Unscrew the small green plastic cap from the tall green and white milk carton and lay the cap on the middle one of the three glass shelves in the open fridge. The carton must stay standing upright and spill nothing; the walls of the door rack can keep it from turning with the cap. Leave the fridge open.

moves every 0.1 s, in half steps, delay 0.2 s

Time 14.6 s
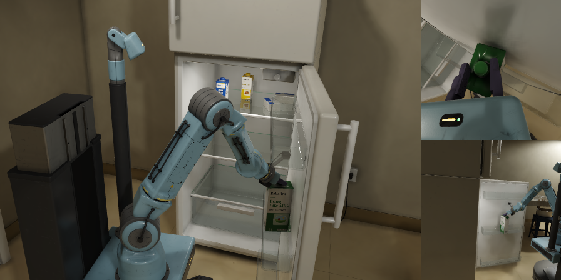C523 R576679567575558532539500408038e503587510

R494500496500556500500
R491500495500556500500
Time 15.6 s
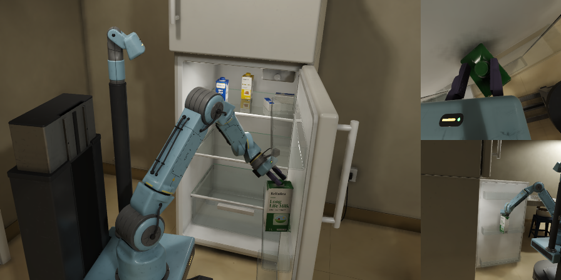C523 R572679566565559453441501419038e502598539

R499500507500536500462
R500500504500522500500
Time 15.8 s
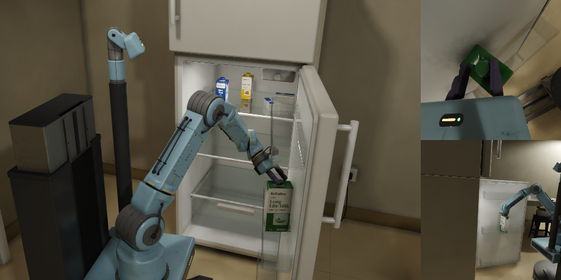C523 R571679566554559440426500433038e504602544

hold
R502500499
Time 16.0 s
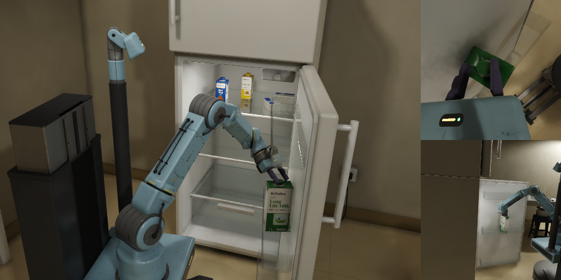C523 R571679567547559434418500442033e504604546

hold
hold
